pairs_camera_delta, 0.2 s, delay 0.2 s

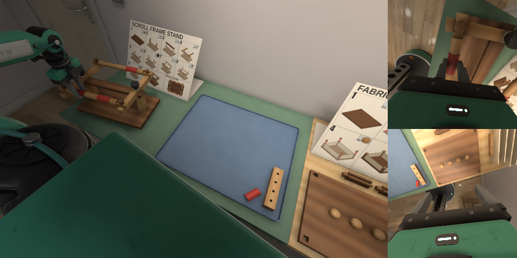R 501 107 247, 0 61 80, 80 47 -36, 110. L -469 -156 720, 0 60 80, 33 -75 57, 25. Base. Head 37 53. Camera 649, 0 -60 -80

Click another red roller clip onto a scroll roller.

R: position x=+0 y=+0 z=+0 rotation rx=+0.1 ry=+0.0 rz=+0.0 | L: position x=+1 y=+0 z=+1 rotation rx=+0.4 ry=+1.0 rz=-0.2 grip=+12 | base forward=+0 left=+0 turn_left=+0.0 | head pan=-0.1 tilt=+0.0
